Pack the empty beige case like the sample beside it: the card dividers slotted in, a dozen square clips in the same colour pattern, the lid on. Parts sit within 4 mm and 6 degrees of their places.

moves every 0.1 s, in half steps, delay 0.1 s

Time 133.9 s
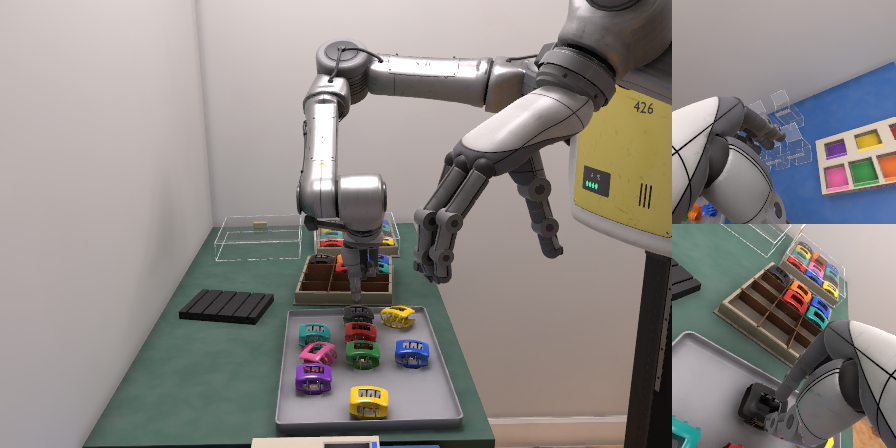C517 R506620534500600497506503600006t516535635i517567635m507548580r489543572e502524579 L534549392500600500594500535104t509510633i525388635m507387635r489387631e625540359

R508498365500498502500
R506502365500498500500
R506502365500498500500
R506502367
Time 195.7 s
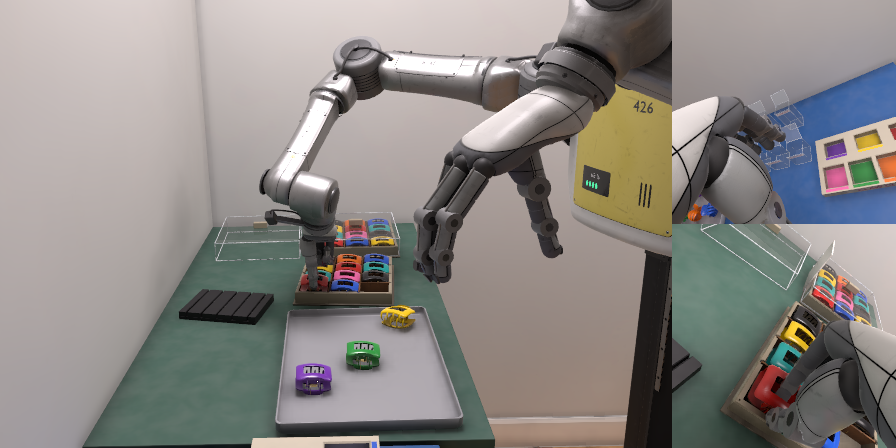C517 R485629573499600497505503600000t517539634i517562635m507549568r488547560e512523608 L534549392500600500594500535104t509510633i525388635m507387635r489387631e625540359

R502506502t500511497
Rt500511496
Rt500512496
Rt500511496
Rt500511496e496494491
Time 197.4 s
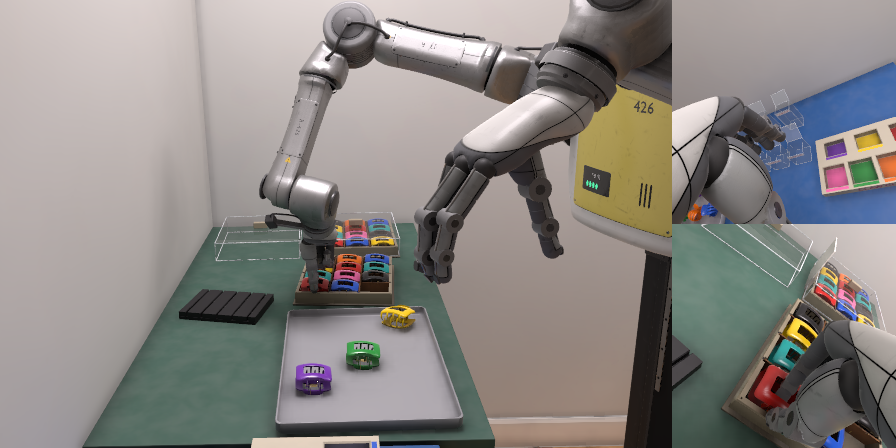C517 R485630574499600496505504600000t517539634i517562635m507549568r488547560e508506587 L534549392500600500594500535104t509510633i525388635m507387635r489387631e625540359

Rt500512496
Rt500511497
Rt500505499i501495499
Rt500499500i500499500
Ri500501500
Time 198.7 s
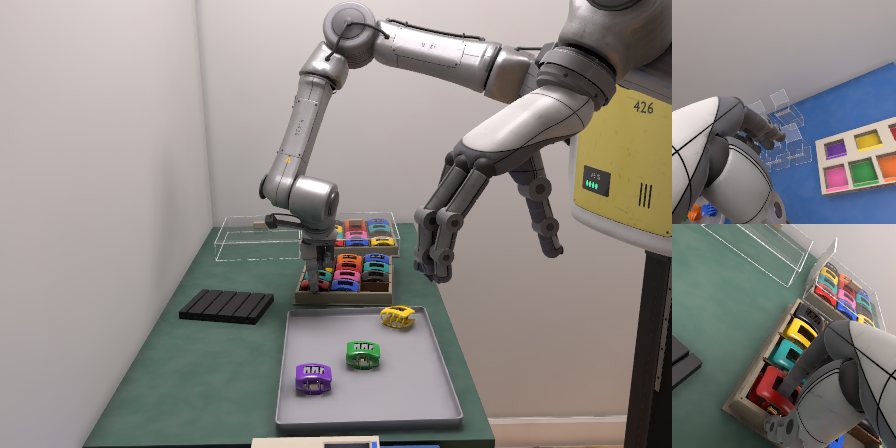C517 R485630574500600496505504600010t515532634i516569635m507546573r489544566e508506587 L534549392500600500594500535104t509510633i525388635m507387635r489387631e625540359

R502494502i500499500r500500504e502506513
R503484507t500501500m500500502e507504528
R502472511t500501500m500500505r500500502e511498535
R502464513t500502500i500499500r500500501e516496542
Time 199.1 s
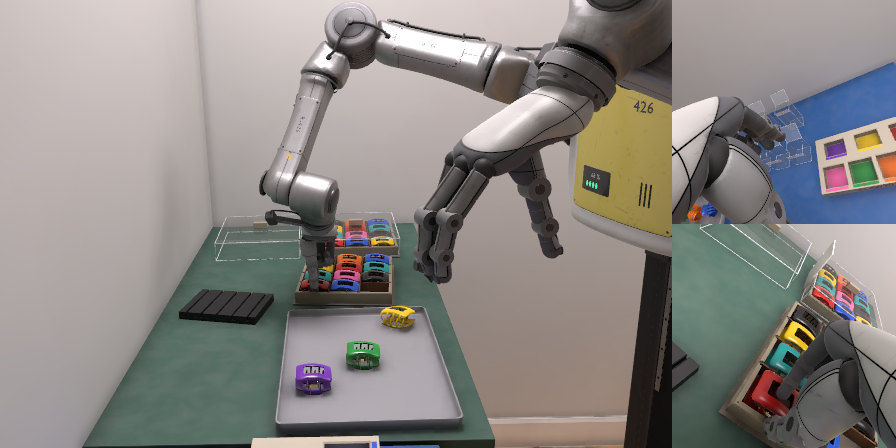C517 R486628575500600497505504600010t515532634i516569635m507547576r489544571e508507591 L534549392500600500594500535104t509510633i525388635m507387635r489387631e625540359

R504460513500502500500t501507499i501494499m500500502r500500499e518498544
R506466509500510500500t500502500i500498500m500500501r501500500e515506540
R510482502500522500500t500503499i500497499r500500499e507516528
R516494493500538500500t500498500i500501500r500500501e500532520
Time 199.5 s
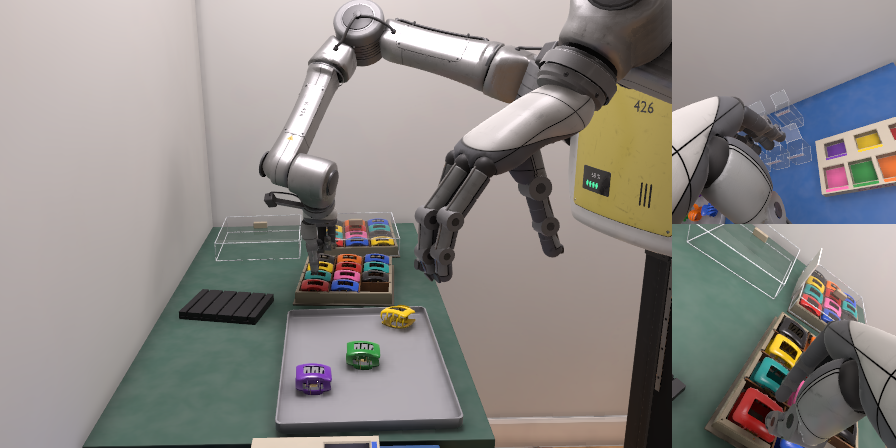C517 R486620577499600496510504599004t516536634i517566635m507547580r490544571e513506601 L535549392500600500594500535104t509510633i525388635m507387635r489387631e625540359

R523498484500552500500e494538509
R528500483500562500500e493530503
R530500481500568500500
R530500481500570500500
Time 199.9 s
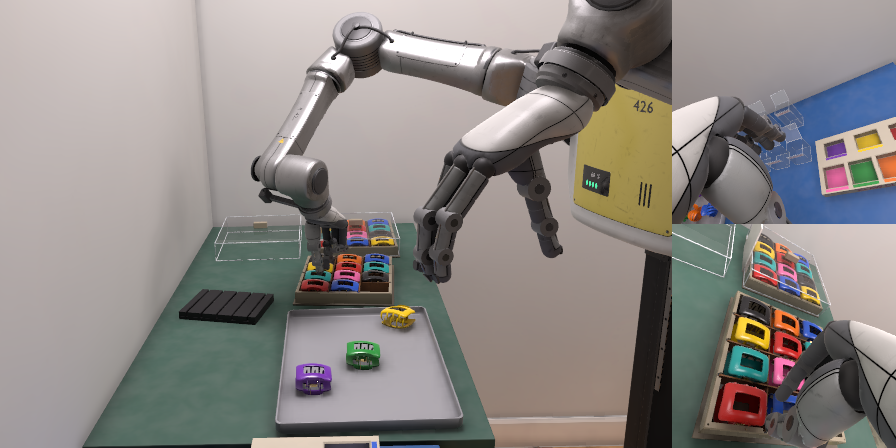C517 R491620573498600498549503587005t516535634i517566635m507547580r489544571e512512604 L534549392500600500594500535104t509510633i525388635m507387635r489387631e625540359

R528498481500568498500
R528498481500568498500
R530500481498570500500
R530500481498570500500
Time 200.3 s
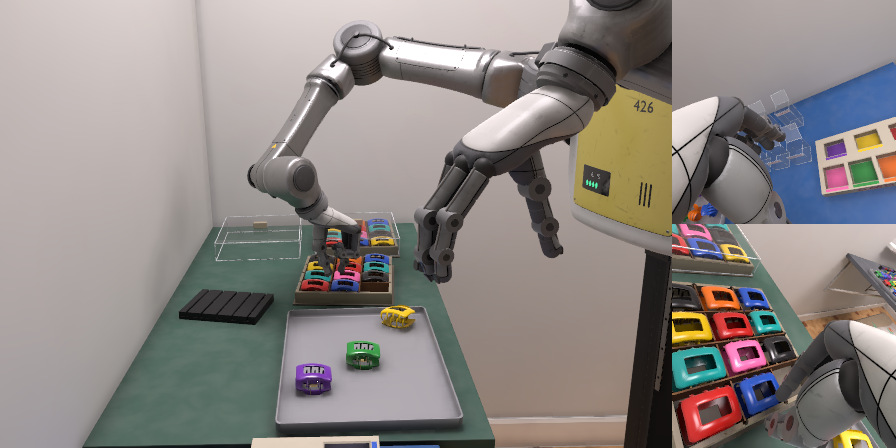C517 R497620569497600500586502550005t516535634i517566635m507547580r489544571e513516606 L534549392500600500594500535104t509510633i525388635m507387635r489387631e625540359

R530500481498568500500e513506525
R529500479498568500500
R529498479498570500500
R528498481498570500500
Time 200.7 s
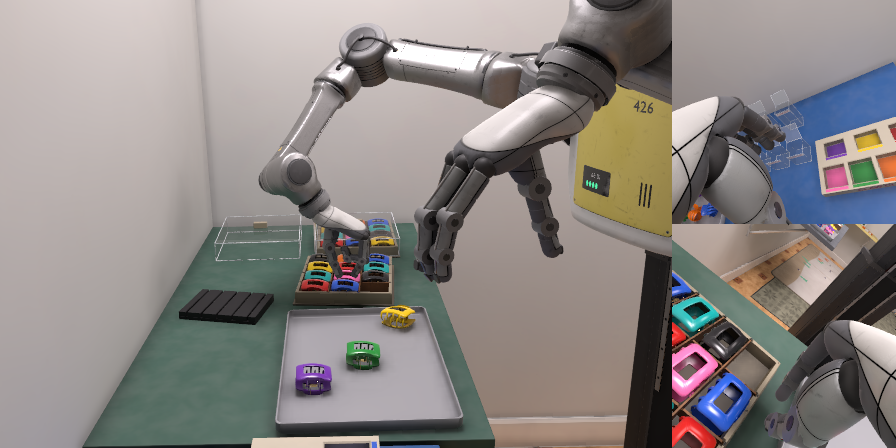C517 R503620564498600501600502501005t516535634i517566635m507547580r489544571e516517613 L534549392500600500594500535104t509510633i525388635m507387635r489387631e625540359

R530500483498570500500
R530500481498570500500
R530500481498570500500
R528498481496568501500e537490540
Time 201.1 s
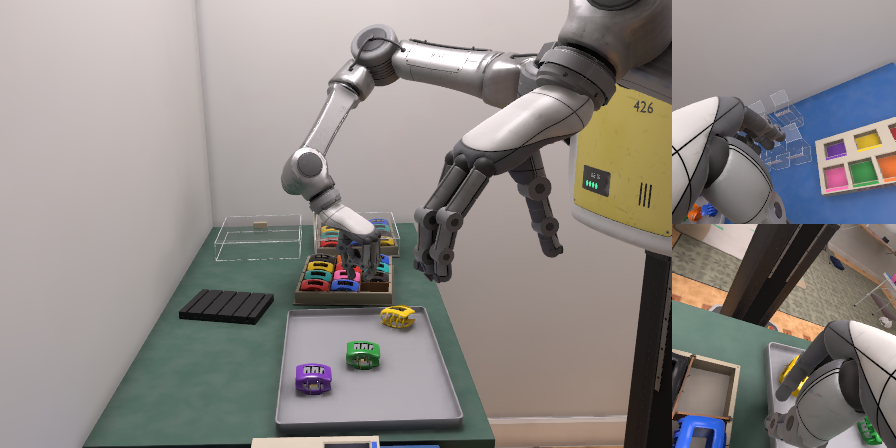C517 R509620560499600502587502450005t516535634i517566635m507547580r489544571e523518622 L534549392500600500594500535104t509510633i525388635m507387635r489387631e625540359

R528498481496568501500e539490540
R531498480498570502500
R530500481498570502500
R530500481498570502500
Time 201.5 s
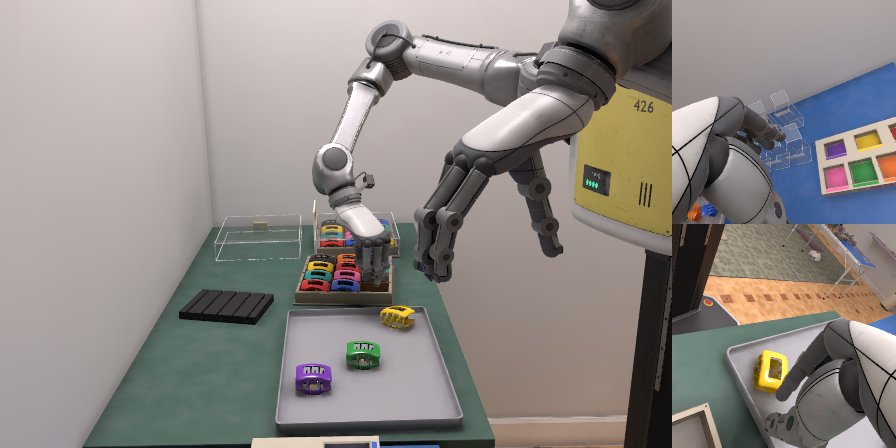C517 R515620556500600502550502413005t516535634i517566635m507547580r489544571e531516631 L534549392500600500594500535104t509510633i525388635m507387635r489387631e625540359

R530498481498570502500e531490520
R531498480498568502500e522480514
R531500480498568502500
R526502483498558502500
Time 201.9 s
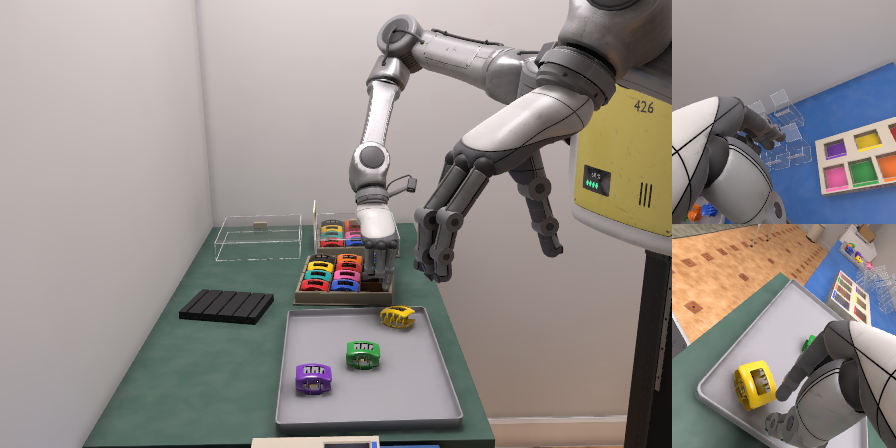C517 R521620552500600501500501400005t516535634i517566635m507547580r489544571e538513636 L534549392500600500594500535104t509510633i525388635m507387635r489387631e625540359

R517498485496536501500
R511494486496524501500e502506502
R511500496500520500500e510518512
R514506503504520501500e507520514
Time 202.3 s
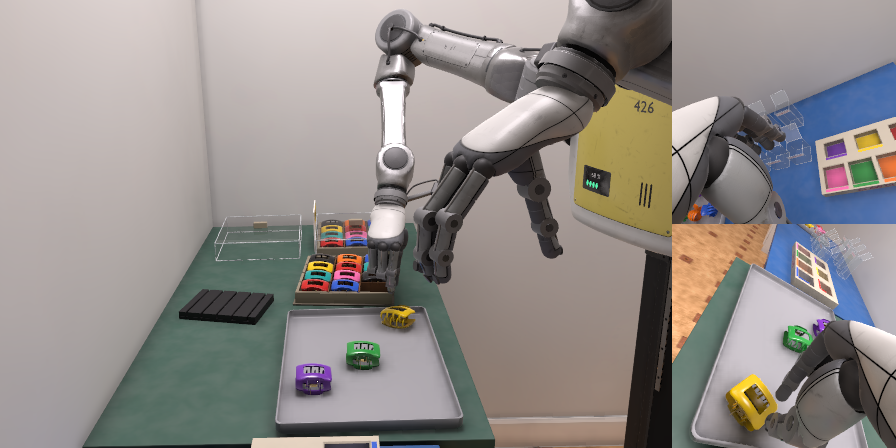C517 R524620548501600499472499404005t516535634i517566635m507547580r489544571e537510635 L534549392500600500594500535104t509510633i525388635m507387635r489387631e625540359

R513504498502520502500e502520509
R511502494500524502500e499520506
R514504491498534502500e495532503
R516506489500536502500e486534497
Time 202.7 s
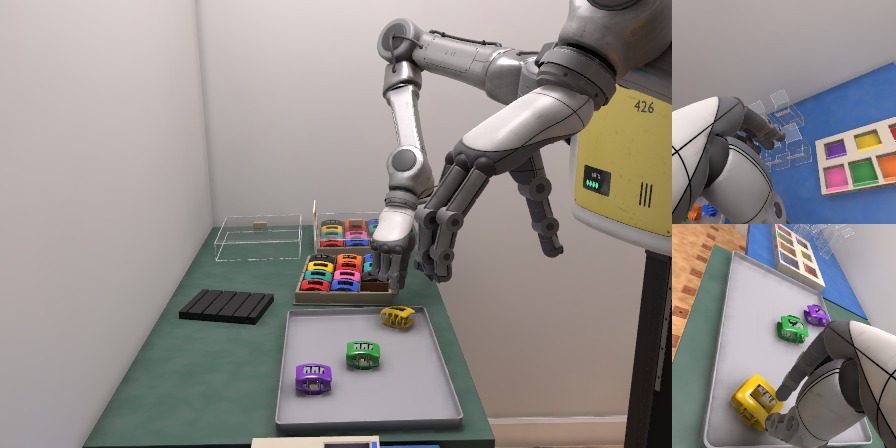C517 R526621548500600500455500411005t516535634i517566635m507547580r489544571e538514637 L534549392500600500594500535104t509510633i525388635m507387635r489387631e625540359

R514504493500524500500e482518488
R507502497500512500500e482500486
hold
hold
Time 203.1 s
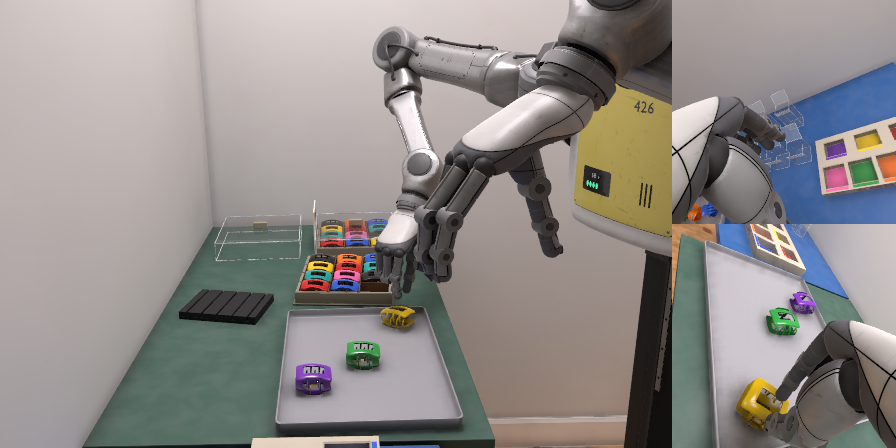C517 R528622546500600500441500419005t516535634i517566635m507547580r489544571e536518636 L534549392500600500594500535104t509510633i525388635m507387635r489387631e625540359

hold
R502506500
R502516500
R502528500e492530500
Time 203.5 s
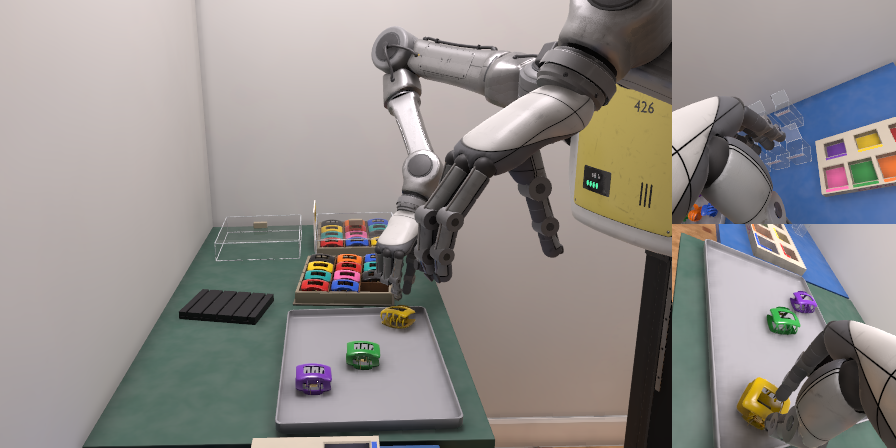C517 R528624546500600500441500419005t516535634i517566635m507547580r489544571e535519635 L534549392500600500594500535104t509510633i525388635m507387635r489387631e625540359

R502534502e495540503
R504528503e496532501
R502516500e496520499
R502506500e500512500
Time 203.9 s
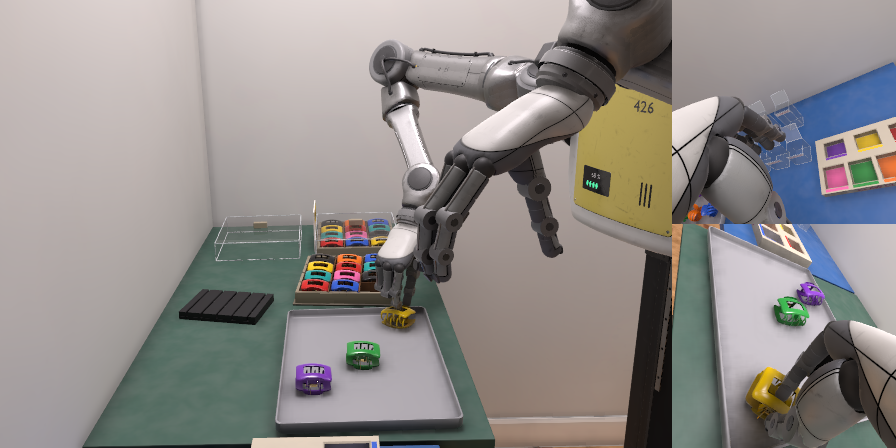C517 R529630547500600500441501419005t516535634i517566635m507547580r489544571e534525636 L534549392500600500594500535104t509510633i525388635m507387635r489387631e625540359

hold
hold
Rt500501500
Rt501504500i500497500
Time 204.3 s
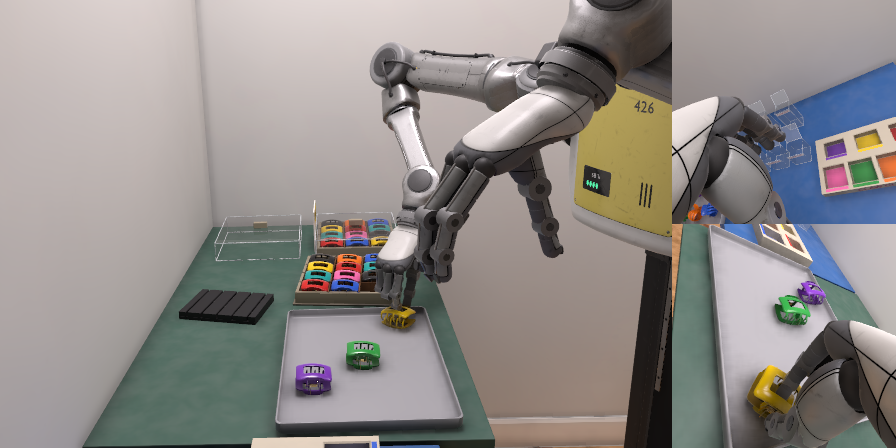C517 R529631546500600500441500419005t516535634i517566635m507547580r489544571e534527636 L534549392500600500594500535104t509510633i525388635m507387635r489387631e625540359

hold
Rt501504500
Rt500501500i500501500
Rt500503499i500497499r500500499
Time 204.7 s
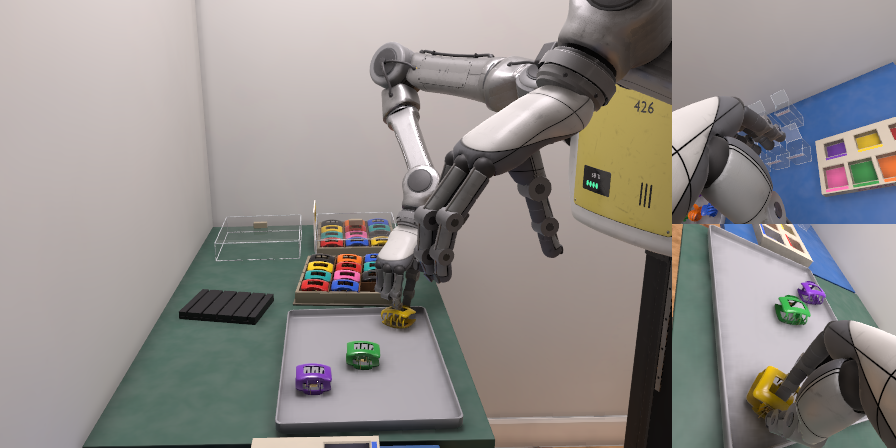C517 R529631546500600500441500419001t516538634i517564635m507547580r489544571e534527636 L534549392500600500594500535104t509510633i525388635m507387635r489387631e625540359

Rt500507498i501492498m500500497r500500497
Rt501510497i502489497
Rt501510497m500500496r500500497
Rt501511497i502490497m500500497r500500497
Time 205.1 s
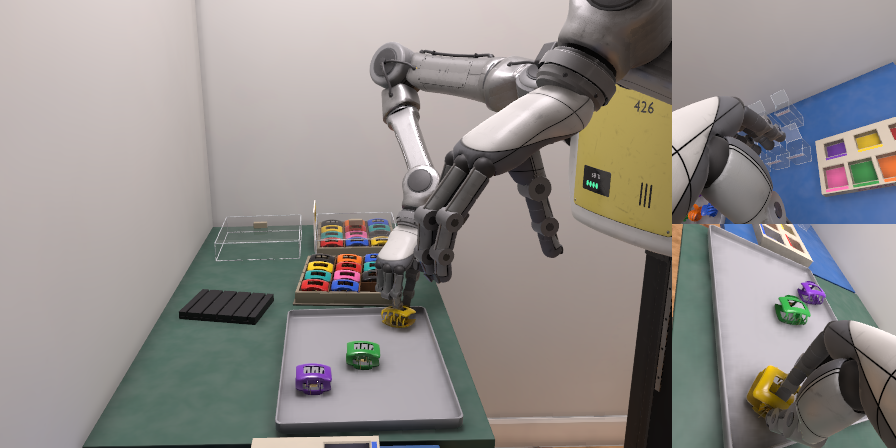C517 R528631547500600500441500419000t517539634i517563635m507547577r489544569e534527636 L534549392500600500594500535104t509510633i525388635m507387635r489387631e625540359

Rt501511497m500500497r500500497
Rt501510497m500500497r500500497
Rt501510497m500500497r500501497
R502498500
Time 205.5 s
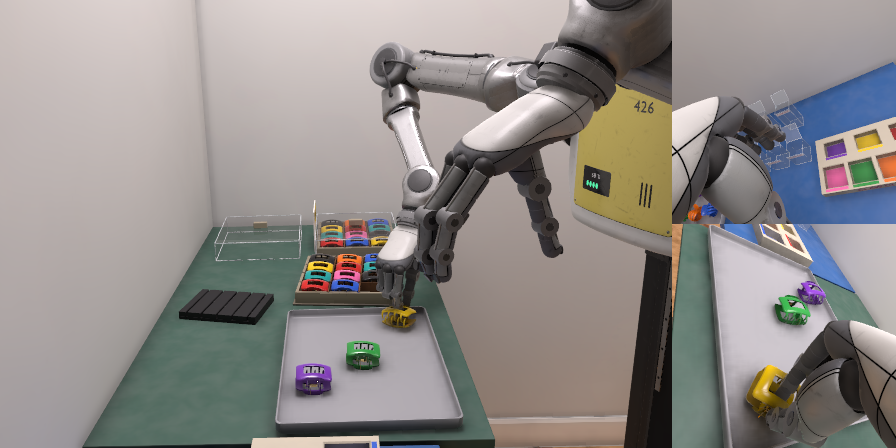C517 R528631546500600500441500419000t517539634i518563635m507547574r489544565e534527636 L534549392500600500594500535104t509510633i525388635m507387635r489387631e625540359

R502488500t501510497m500500497r500501497
R502476500
R502464500500498500500t501510497m500500497r500501498e511470506
R502454500e502446492
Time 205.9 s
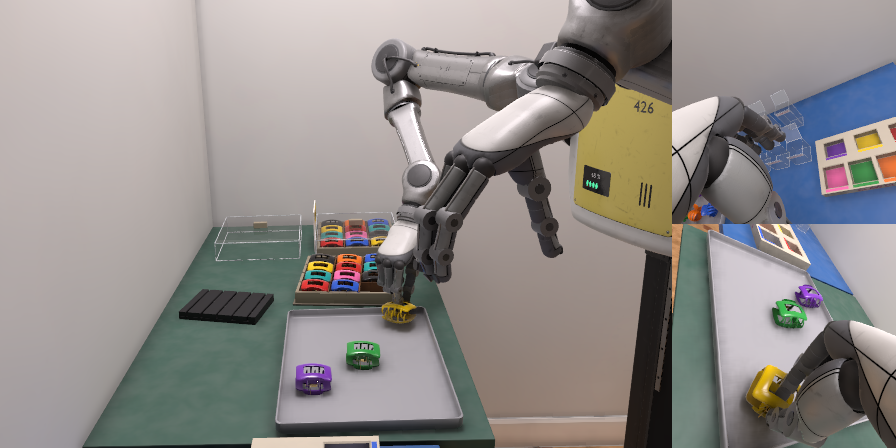C517 R529627547500600500441500419000t517539634i518563635m507547571r489545562e535525637 L534549392500600500594500535104t509510633i525388635m507387635r489387631e625540359

R500450500500496500500t501510497m500501498r500501499e496430481
R499460504500484500500e511444494
R498474508500470500500e526468511
R497488514502454500500e526482515
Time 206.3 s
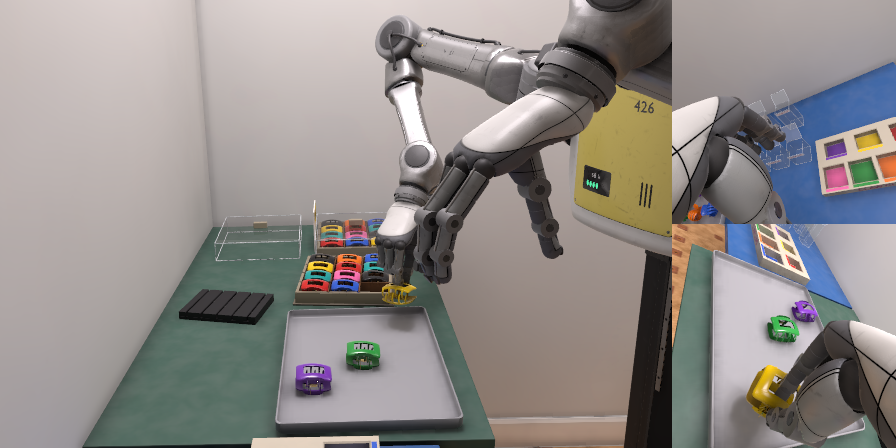C517 R528618547500600500449500414000t517539634i518563635m507548568r489546561e537513636 L534549392500600500594500535104t509510633i525388635m507387635r489387631e625540359

R495496515502446498500e515486507
R494498511500454498500e504490499
R495498507500464500500e500492498
R497498506500468500500e497490495
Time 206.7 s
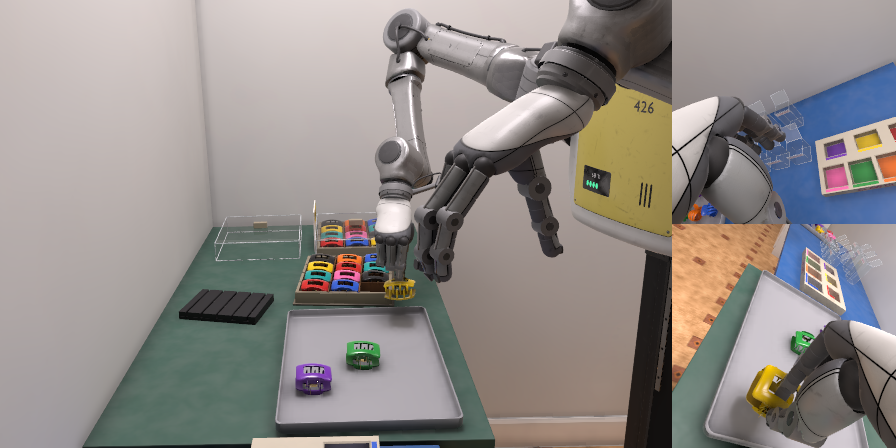C517 R527617550501600501482501402000t517539634i518563635m507548568r489546561e542510638 L534549392500600500594500535104t509510633i525388635m507387635r489387631e625540359

R499498506500468500500
R496500507502470500500
R496502507502472500500
R500500508502474500500
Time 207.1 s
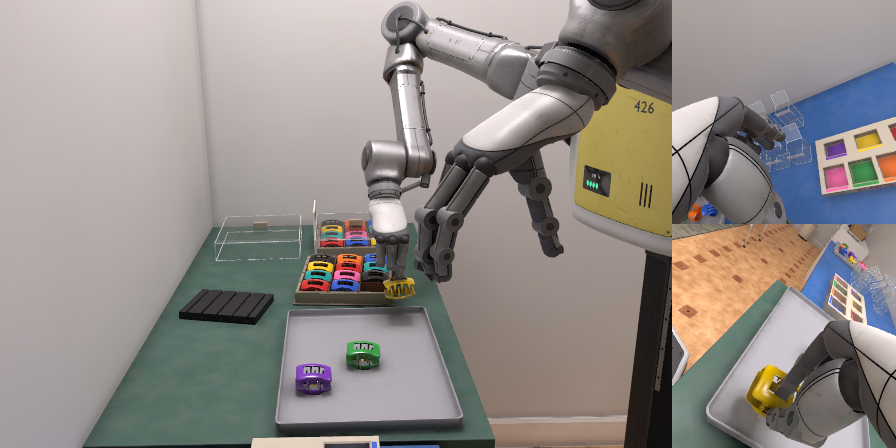C517 R526617551501600500505500400000t517539634i518563635m507548568r489546561e540506636 L534549392500600500594500535104t509510633i525388635m507387635r489387631e625540359

R502498509504474501500
R502498509504474501500e479482473
R498498512504462501500e485508491
R497498514502444500500e484530499
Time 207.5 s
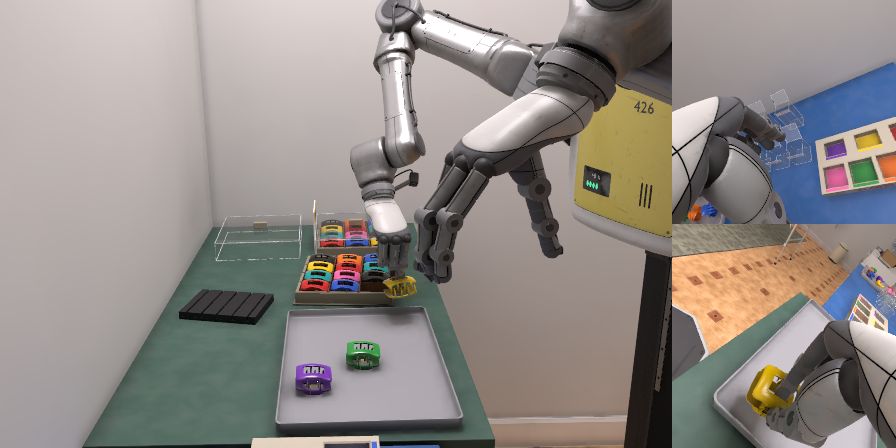C517 R525618552499600501525502403000t517539634i518563635m507548568r489546561e536501630 L534549392500600500594500535104t509510633i525388635m507387635r489387631e625540359

R497498514500434498500
R495498515502430498500
R495498515502430498500
R495500517502430498500e459508459
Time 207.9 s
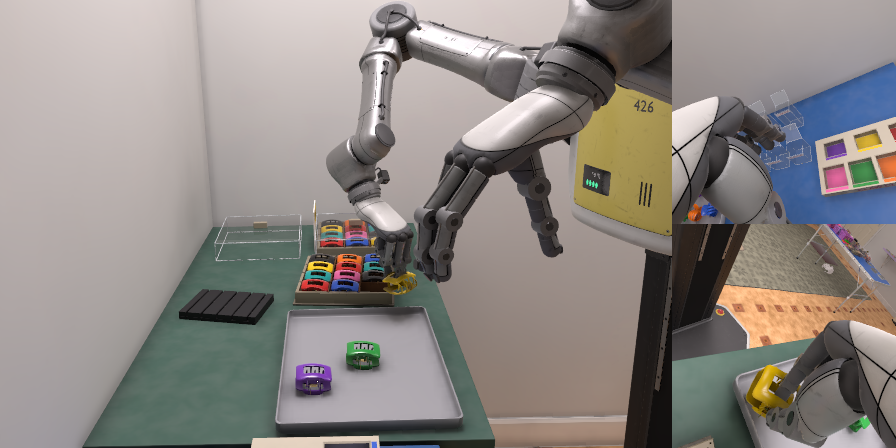C517 R524617555498600501568502427000t517539634i518563635m507548568r489546561e532506629 L534549392500600500594500535104t509510633i525388635m507387635r489387631e625540359

R495500517502430500500e458502453
R495500517504430501500
R495500517504430501500
R494500519504430501500
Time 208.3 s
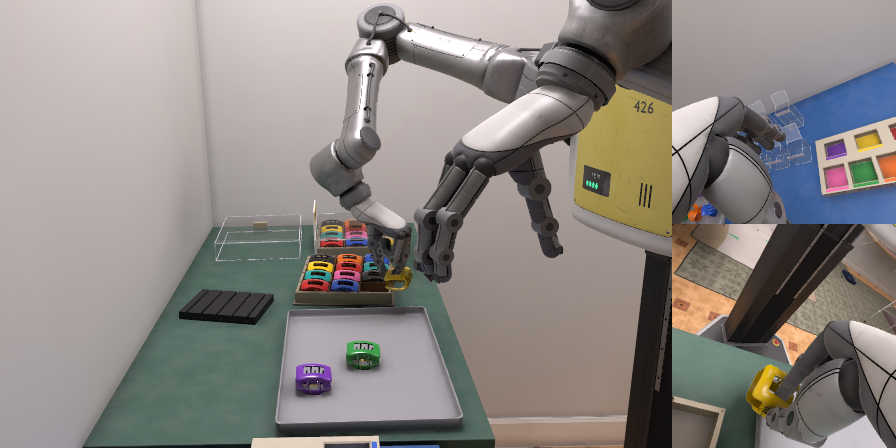C517 R523617559498600500596502471000t517539634i518563635m507548568r489546561e525507621 L534549392500600500594500535104t509510633i525388635m507387635r489387631e625540359

R492500519502430502500e470500457
R492500519502430502500
R492500519504432503500
R492500519504432503500
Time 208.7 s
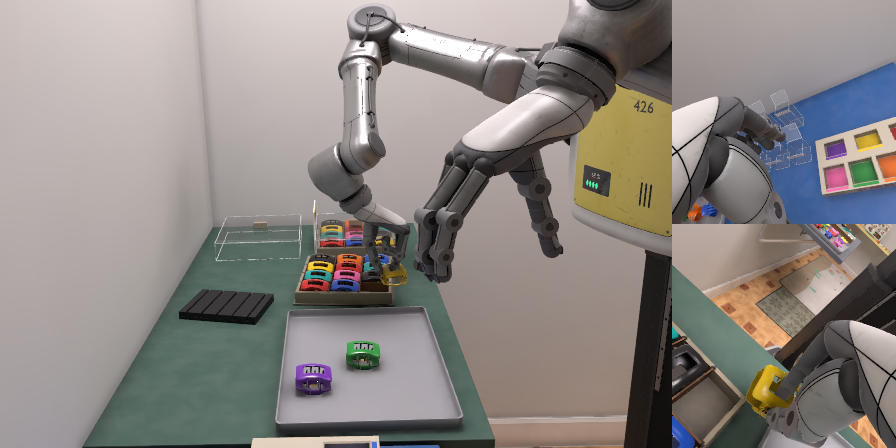C517 R521617562497600499597503523000t517539634i518563635m507548568r489546561e519507614 L534549392500600500594500535104t509510633i525388635m507387635r489387631e625540359

R492500519502430502500e483500472
R492500519502430502500e485496473
R494500519502430502500e488498477
R495500517502430502500
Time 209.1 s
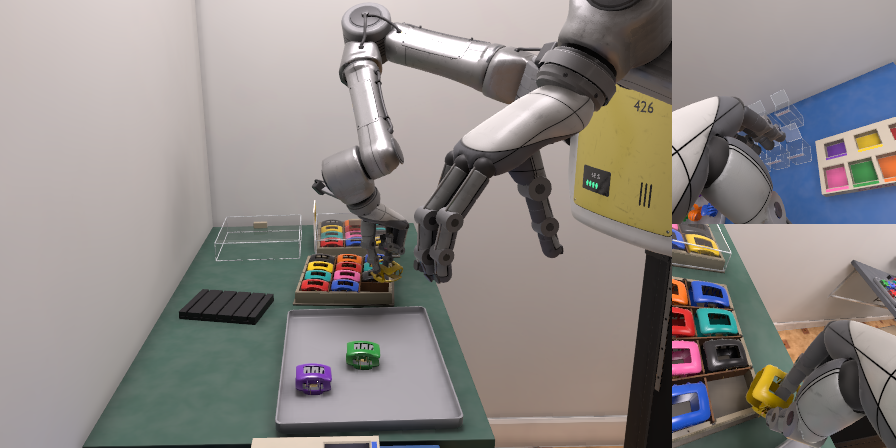C517 R519617566497600497573504569000t517539634i518563635m507548568r489546561e516507609 L534549392500600500594500535104t509510633i525388635m507387635r489387631e625540359

R493502517502432502500
R493504517500432502500
R495504515500444502500
R498504512500464502500e500500500
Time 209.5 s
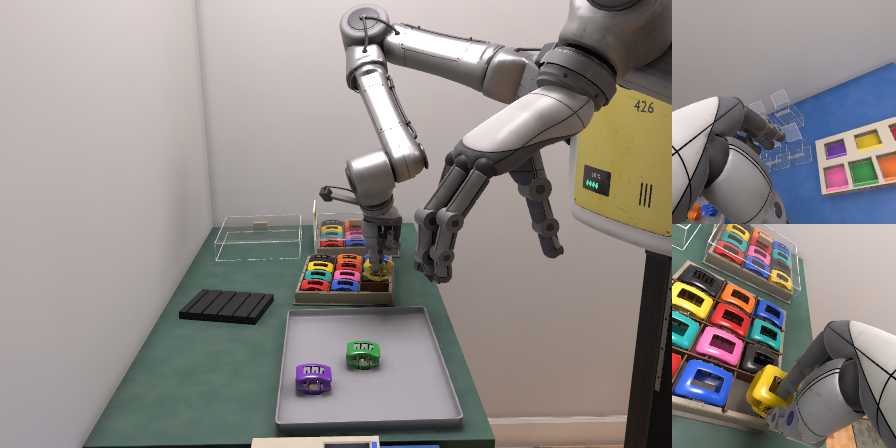C517 R518618569499600496530504595000t517539634i518563635m507548568r489546561e516508608 L534549392500600500594500535104t509510633i525388635m507387635r489387631e625540359

R499504506500474502500e494480478
R500506500500476502500e481430413
R497500504500484502500e484416397
R495492505
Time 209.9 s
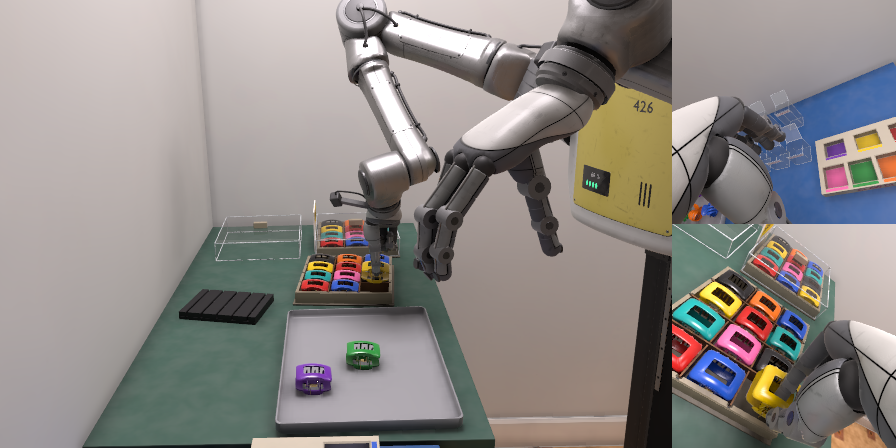C517 R517620570499600495509505599000t517539634i518563635m507548568r489546561e514501600 L534549392500600500593500535104t509510633i525388635m507387635r489387631e625540359

hold
hold
hold
hold
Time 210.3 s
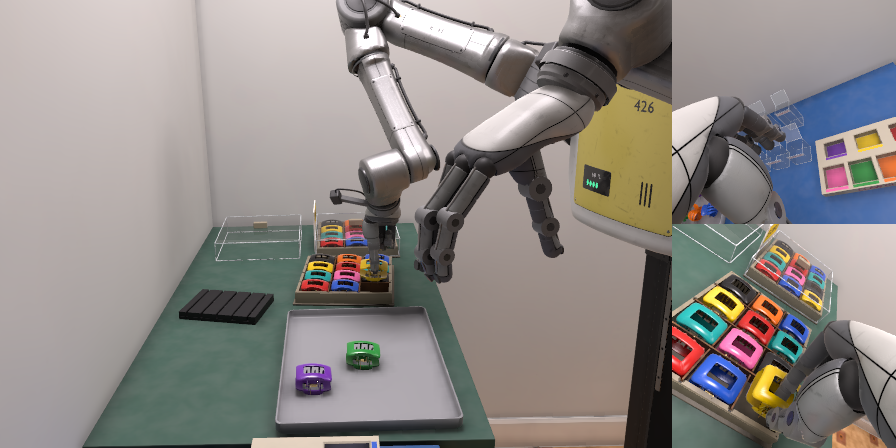C517 R517619571499600495509505599000t517539634i518563635m507548568r489546561e514495595 L534549392500600500594500535104t509510633i525388635m507387635r489387631e625540359

R502500500502500500500
R504506501
R504512501502498502500e492522500
R504522503e490538508
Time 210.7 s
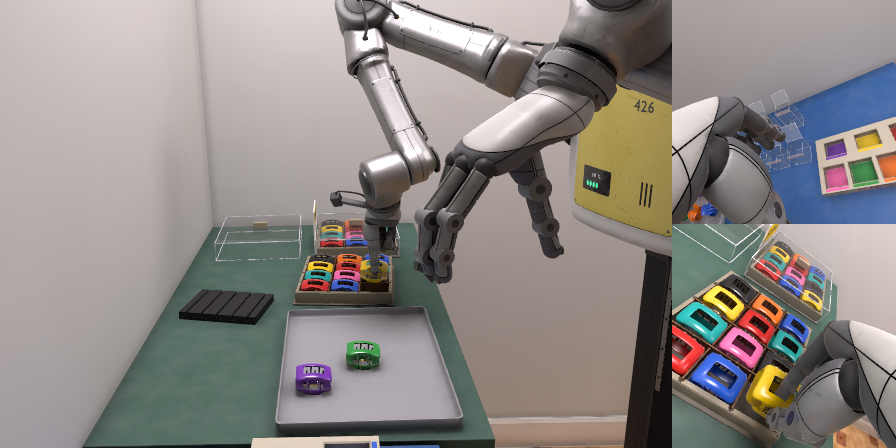C517 R517620570498600496508504600000t517539634i518563635m507548568r489546561e513496594 L534549392500600500594500535104t509510633i525388635m507387635r489387631e625540359

R502532502502500502500t503510497i501491497m500501499r500501499e487550514
R502536502e487556514
R502534502e491552517
R501524504500500500500e495538513
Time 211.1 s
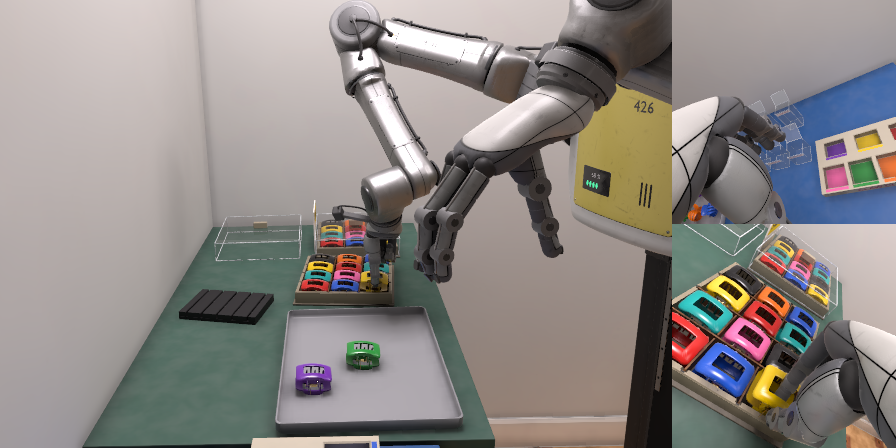C517 R517627571497600497508503600000t517539634i518563635m507549568r489547560e511506597 L534549392500600500594500535104t509510633i525388635m507387635r489387631e625540359

R501512504e500524512
R502504502t503510497e502516513
Rt503510497e500504502
Rt503510497
